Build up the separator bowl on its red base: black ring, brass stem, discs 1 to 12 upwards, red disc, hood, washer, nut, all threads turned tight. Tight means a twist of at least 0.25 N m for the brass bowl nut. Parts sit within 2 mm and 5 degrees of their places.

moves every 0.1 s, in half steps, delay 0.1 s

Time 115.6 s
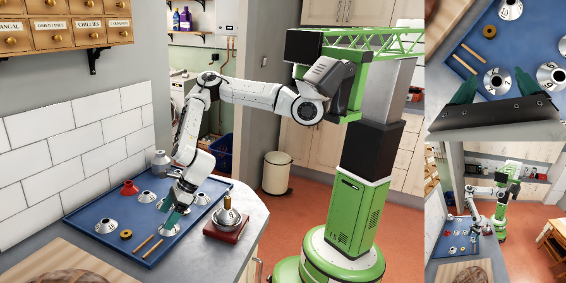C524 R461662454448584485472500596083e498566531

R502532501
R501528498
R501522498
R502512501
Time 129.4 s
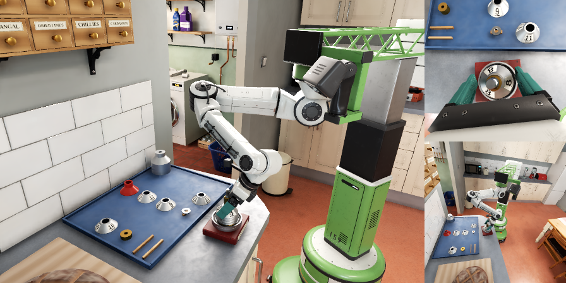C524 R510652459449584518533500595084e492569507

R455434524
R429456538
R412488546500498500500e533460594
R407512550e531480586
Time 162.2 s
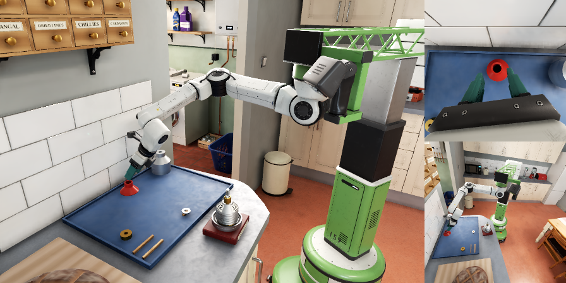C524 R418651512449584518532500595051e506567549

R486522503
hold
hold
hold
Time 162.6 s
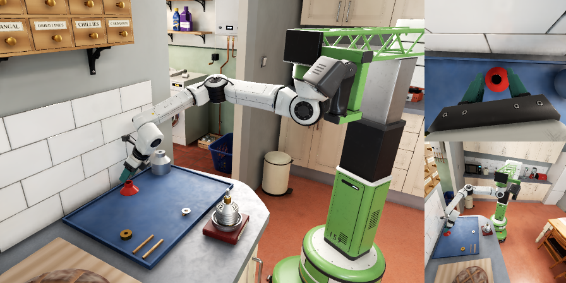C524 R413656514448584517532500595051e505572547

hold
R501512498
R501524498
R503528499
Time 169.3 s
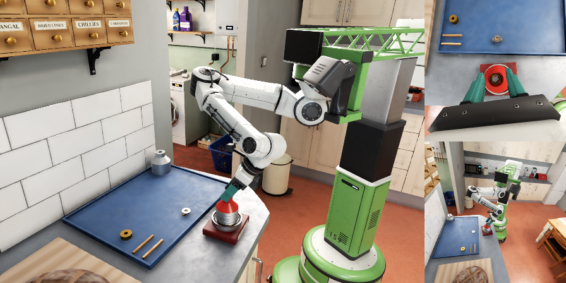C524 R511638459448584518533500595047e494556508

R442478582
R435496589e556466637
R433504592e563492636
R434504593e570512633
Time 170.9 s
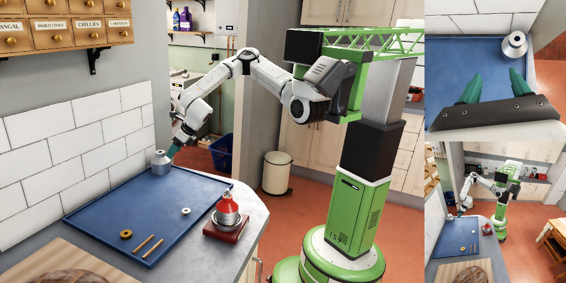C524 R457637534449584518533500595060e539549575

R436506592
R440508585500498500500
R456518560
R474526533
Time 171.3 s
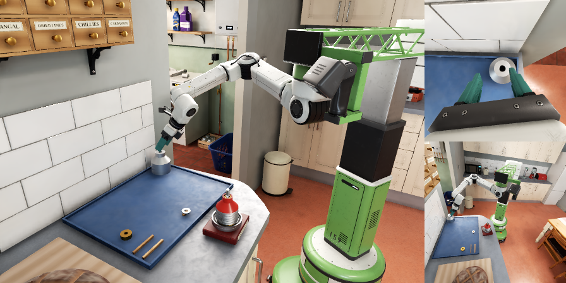C524 R443638553449584517532500595060e540555578

R490520513
hold
hold
hold
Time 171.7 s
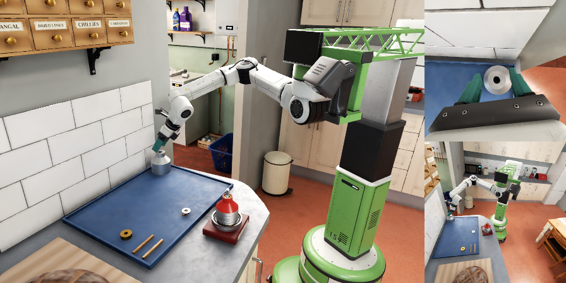C524 R440642558449584517532500595060e539559578

R500512500
R500522500
R500526500
R502522501
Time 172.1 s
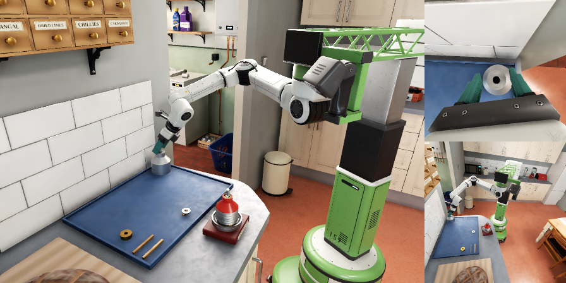C524 R439645558449584517532500595060e538560578

R502522501
R500518500
R500510500
hold
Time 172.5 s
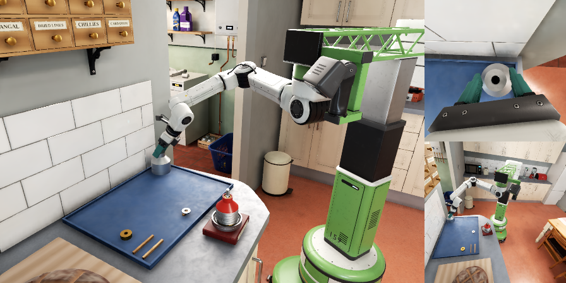C524 R440650558449584517532500595060e537564578

hold
R500498500500502500460
R500498500500502500460
R500498500500500500460
hold
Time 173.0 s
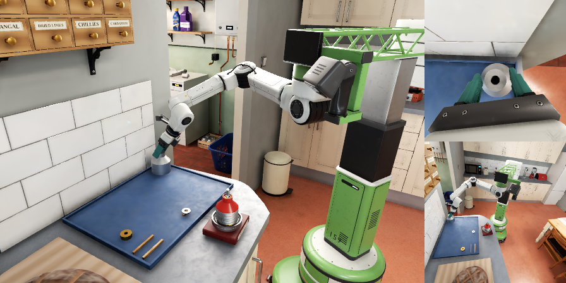C524 R440650558449584518533500595060e537564578

R500500500500500500460
R500500500500500500460
R500500500500500500490
R500500500500500500490
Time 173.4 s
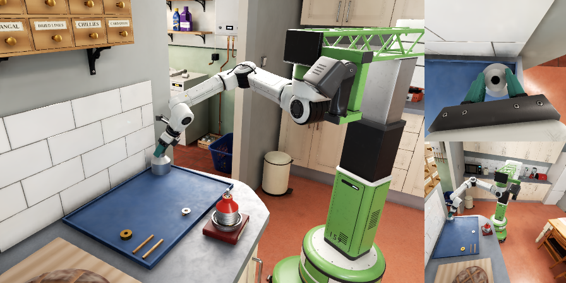C524 R440650558449584518532500595044e537563578

R501496498500500500490
R501478498
R503456495
R517436477
R533430455
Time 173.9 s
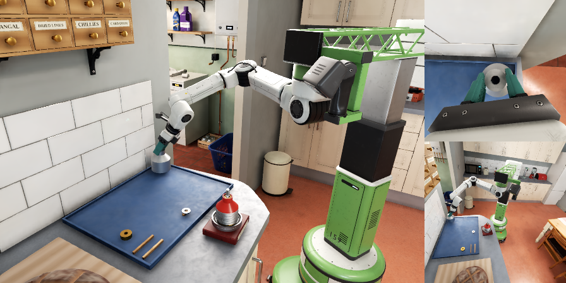C524 R440645557449584518532500595044e538561578

R549440434
R557458420e507444488
R560468415e508468495
R561468413e504486498
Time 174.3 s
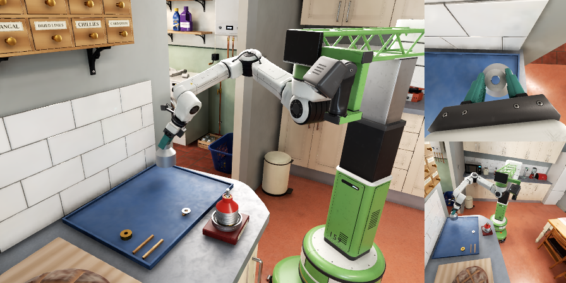C524 R449633545449584518532500595044e541549577

R562468416e499488494
R563466414e493500496
R561466413e485500493
R560468415e476492482
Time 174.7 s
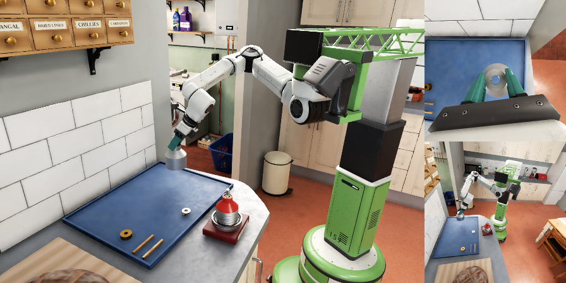C524 R462626526449584518532500595044e541547576

R560468415e467504482
R560468415e460504477
R560466415e453486461
R561468413e443494455
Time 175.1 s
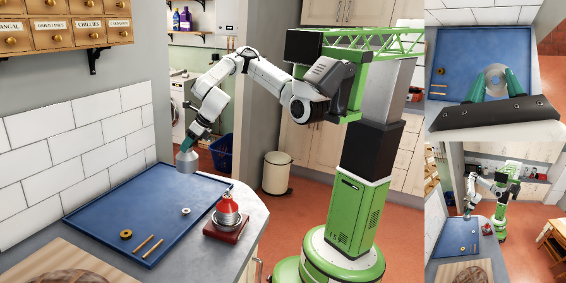C524 R475620509449584518532500595044e534547572

R561468413e435506450
R561468413e432496436
R561468413e433478423
R563470414e435470405
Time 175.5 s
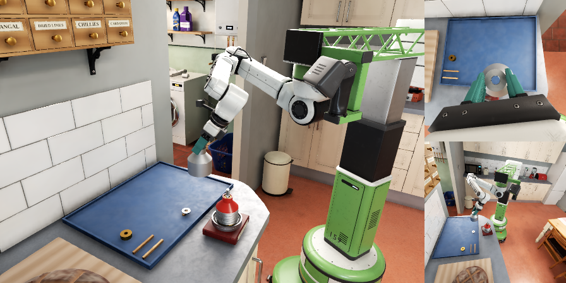C524 R489613490449584518532500595044e521545560

R563476414e436470394
R561484413e441474383
R560498415
R556514422
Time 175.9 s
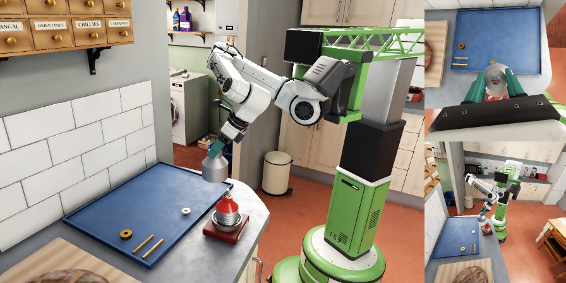C524 R502608472449584518532500595044e508539538

R541538446
R524560470
R509562489
R502552497
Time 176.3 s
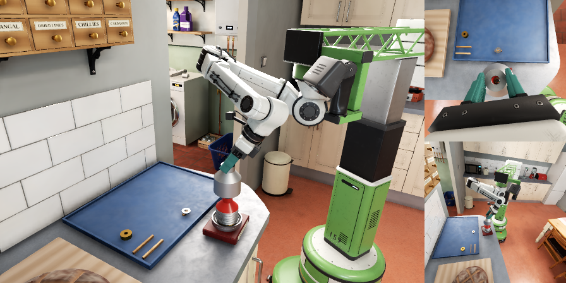C524 R511616460448584518533500595044e499542516

R500528500
hold
R502498501
hold
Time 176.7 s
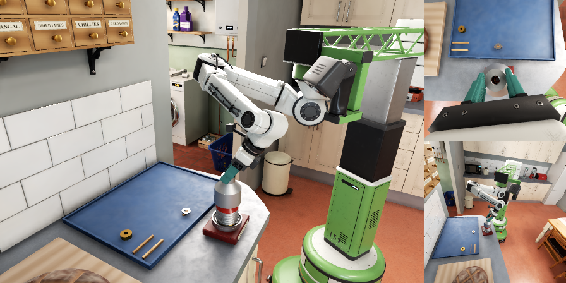C524 R511623459449584518532500595044e497547513

hold
hold
R500508500
R499520497
R499534497
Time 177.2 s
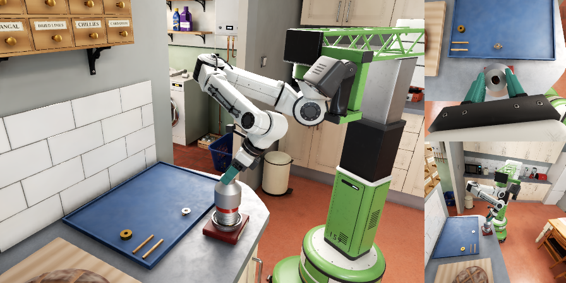C524 R511624459449584518532500595044e497547513

R500542500
R502546501
R502544501
R502536501
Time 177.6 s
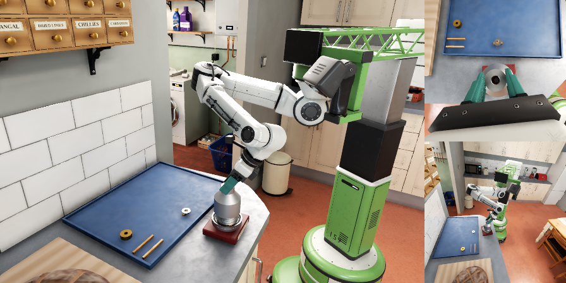C524 R511635459449584518532500595044e494555509

R500528500
R501520498
R500516500500500500514
R502508501
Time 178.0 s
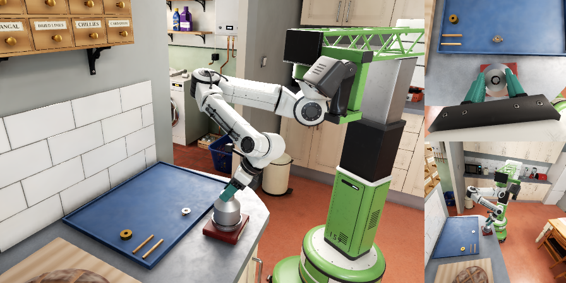C524 R511640459449584518532500595044e493559508

hold
hold
hold
hold
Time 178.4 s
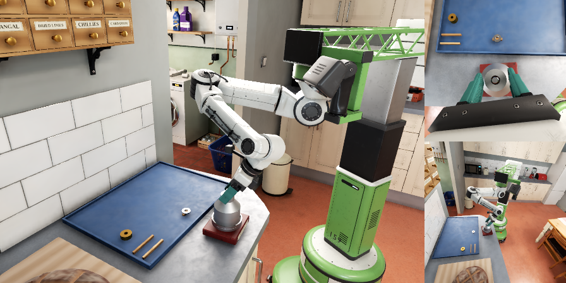C524 R511641459449584518532500595058e493560508

hold
hold
R500480500500500500490
R496462502500498500500
R479450511500494500500
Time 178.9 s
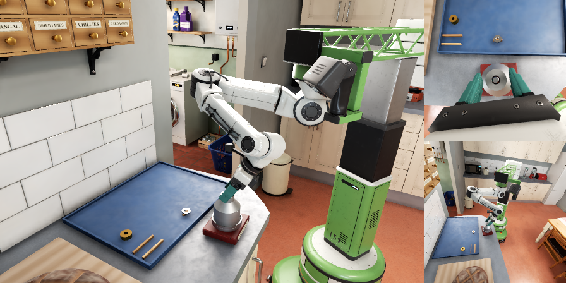C524 R511638459449584518532500595058e493559508

R461456518500490500500
R444492526500484500500
R430534532499482502500
R427556534500480500500
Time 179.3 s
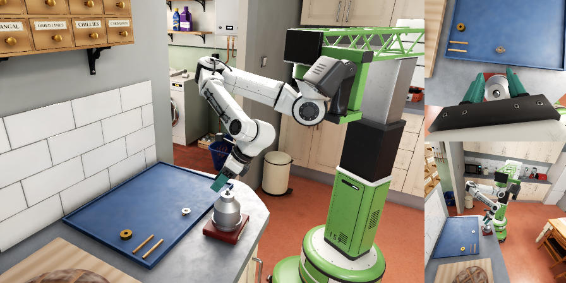C524 R501633463447584513524500597048e497551521

R428558535500480500500
R429558534499480502500e522516563
R429558534499480502500e522516556
R430558532500480500500e520518548
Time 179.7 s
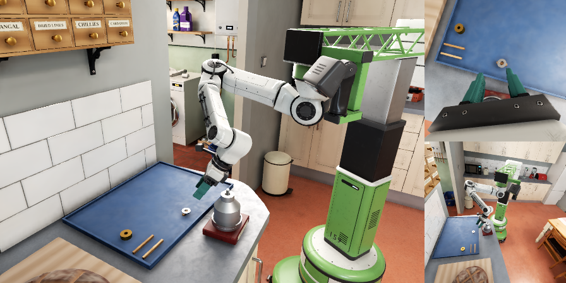C524 R484648471445584504507500600048e503556539

R436556531500482500500
R456550522500488500500
R479540511500494500500
R493524503
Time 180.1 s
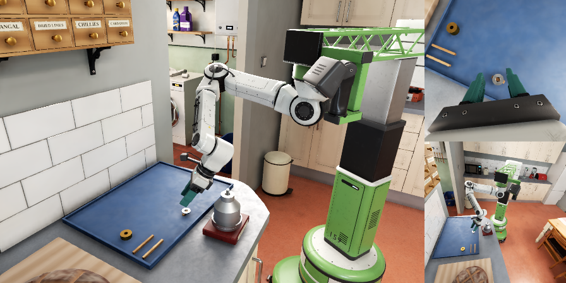C524 R474658476446584499498500600048e505560544

hold
hold
hold
R503510499
R503522499
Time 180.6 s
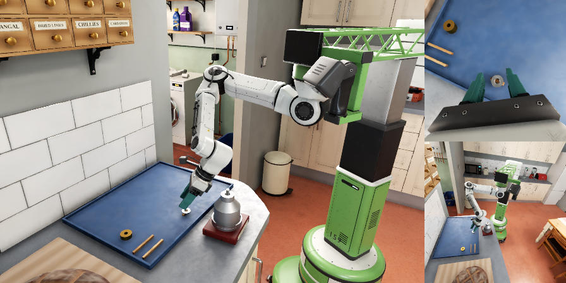C524 R474660476445584499498500600048e504563545

R500526500
R499522502
R502520501
R500516500e496510495
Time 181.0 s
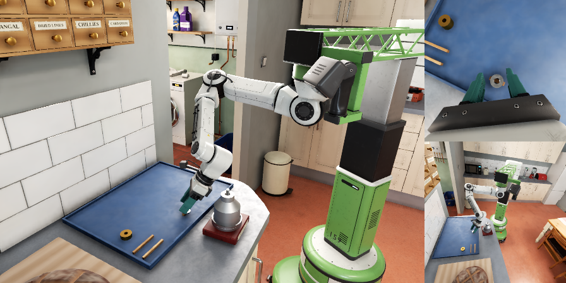C524 R474665476446584499498500600048e504567544

R500510500e498502499
hold
hold
R500498500500500500460
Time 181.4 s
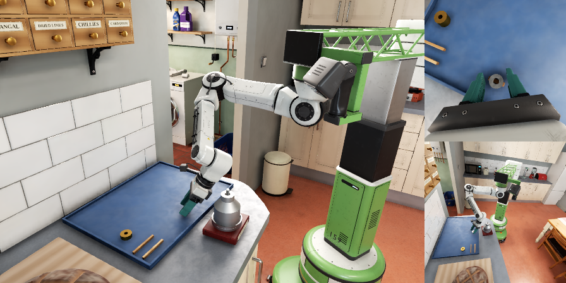C524 R474667476445584499498500600048e503569544

R500500500500500500460
R501500498500500500460
R503500499500500500460
R502500501498500499463
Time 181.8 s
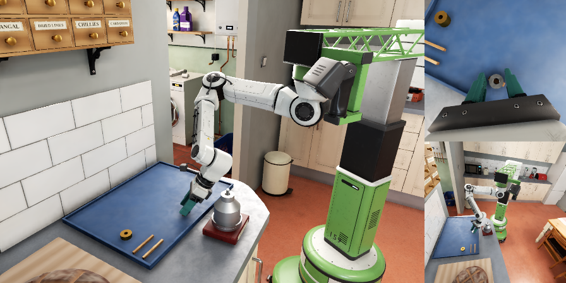C524 R474667476445584499498500600037e503569544

hold
R500496500500500500500
R500480500
R501458498
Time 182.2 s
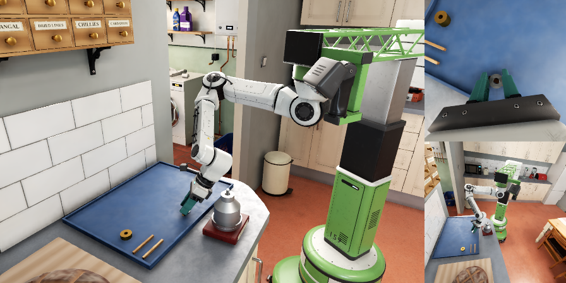C524 R474666476446584499498500600031e504568544

R506432499500502500500e510444504
R513414494500504500500e511430497
R531410484500508500500e507434485
R551420475500514500500e498450473
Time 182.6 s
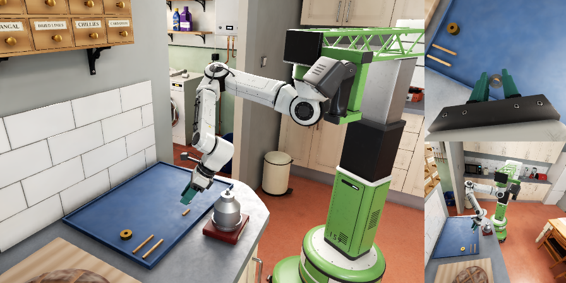C524 R476651475446584500500500600031e506555544

R567434469500518500500e486466454
R576446465500522500500
R580452463500522500500
R581456461500522500500
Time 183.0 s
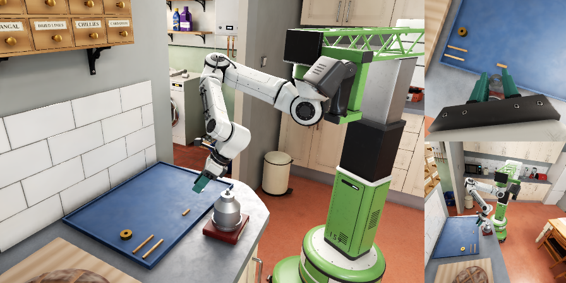C524 R489639469446584506512501599031e503550536

R581456461502522501500
R577460463501522498500
R557480472501516498500
R536502485500510500500
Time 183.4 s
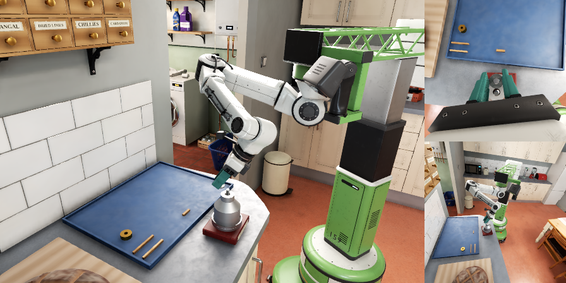C524 R506629461447584515527501596031e497548518

R516508493
R504502498500502500500
hold
R500500500
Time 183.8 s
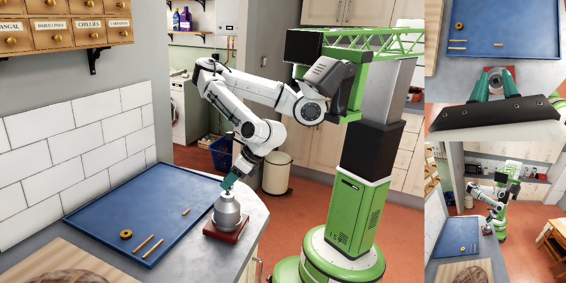C524 R510630459448584517532500595031e495550511

hold
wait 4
R500502500
R500506500
R500510500
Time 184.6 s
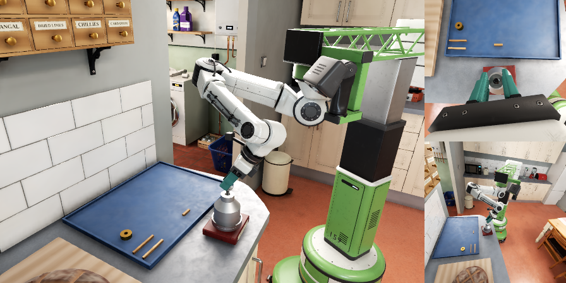C524 R510630459448584517532500595031e495550511

R502510501
R500508500
R500508500
R500510500
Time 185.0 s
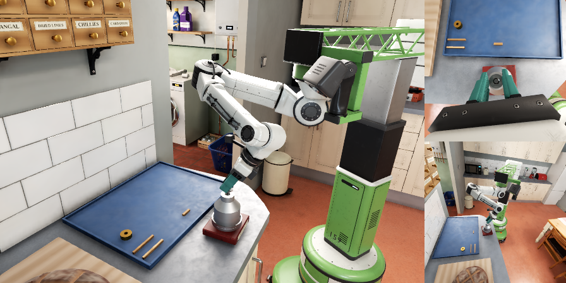C524 R510632459448584517532500595031e495552511

R500510500
R500508500e500500493
R502508501
R500508500
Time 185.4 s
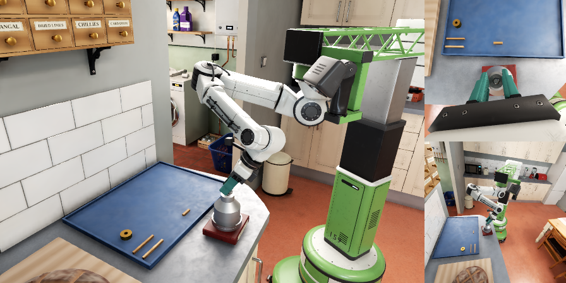C524 R510635459448584517532500595031e494553510

R500510500
R500508500
hold
hold
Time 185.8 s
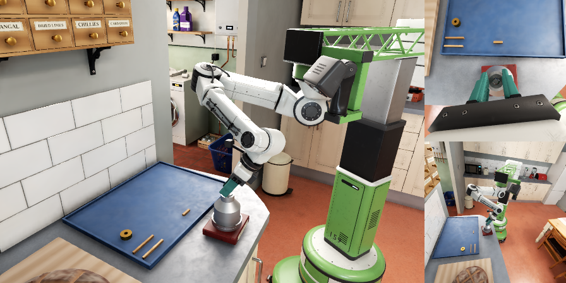C524 R510636459448584517532500595031e494554509

R500500500
hold
hold
hold
R500500500500500500517
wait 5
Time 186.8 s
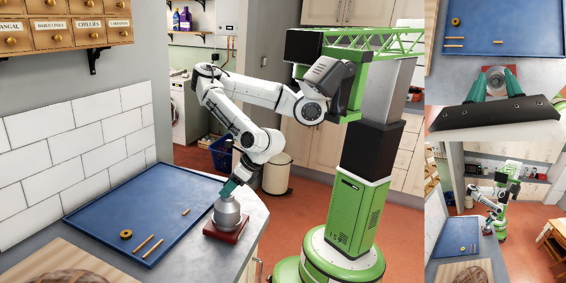C524 R510636459448584517532500595045e494554509

hold
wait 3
R491482499499500497504
R476470497499500494500
R443478493497500489500
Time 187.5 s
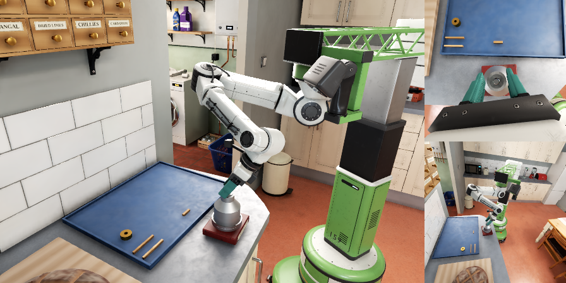C524 R510635459449584517532500595048e494553510

R411498484494498482500
R396514482491498480500
R396524482491498480500
R396532482493498481500
